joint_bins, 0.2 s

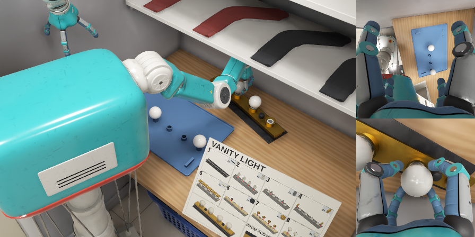R joints -3 45 53 64 27 -99 -43, 167 -774 91, -1 -2 -100, 97 -26 0, 55, tips 0 -34 123, 34 0 123, 0 34 123, -34 0 123. L joints 153 20 -94 94 133 -59 -117, 272 -140 510, 32 -19 -93, 78 -50 37, 126, tips 0 73 123, 73 0 123, 0 -73 123, -73 0 123. Torso joints 605. Base. Camera -698 70 1157, 58 -36 -73, -51 -86 2

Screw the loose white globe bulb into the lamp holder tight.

119 136 113 125 149 134 57 111 128 128 128 128 128 128 128 128 128 128 128 128 128 128 128 128 128 128 128 255 128 128 128 128 128 128 128 128 128 128 128 128 128 128 128 128
